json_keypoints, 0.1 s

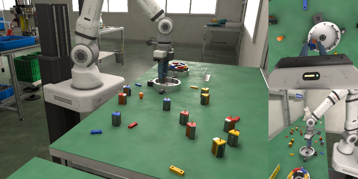R 406 150 77, 0 -1 -100, 8 100 -1, 33. Base. Camera 848 -796 389, -50 79 -35, 84 54 1
{"arm": {"points": [406.6, 150.9, 196.7, 404.0, 123.2, 77.0, 408.4, 176.4, 76.5]}, "base": [0.0, 0.0, 0.000]}

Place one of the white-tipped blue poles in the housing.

{"arm": {"points": [405.8, 151.0, 194.0, 405.1, 140.3, 74.1, 406.8, 160.2, 74.0]}, "base": [0.2, 0.0, 0.000]}
